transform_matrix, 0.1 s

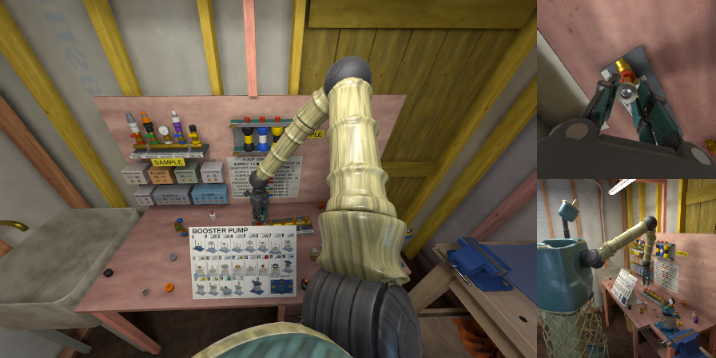R 562 -529 129, 0 1 -100, 0 -100 -1, 30. Base. Head -49 35. Camera 108 -68 823, 53 -62 -58, -76 -65 0
matrix: 1.000 0.004 -0.003 0.562 0.004 -1.000 0.005 -0.529 -0.003 -0.005 -1.000 0.129; gripper: 0.030
base: 0.000 0.000 0.000
head: -0.859 0.618

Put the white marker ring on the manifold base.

matrix: 1.000 0.003 -0.010 0.521 0.003 -1.000 -0.003 -0.578 -0.010 0.003 -1.000 0.126; gripper: 0.000
head: -0.858 0.619
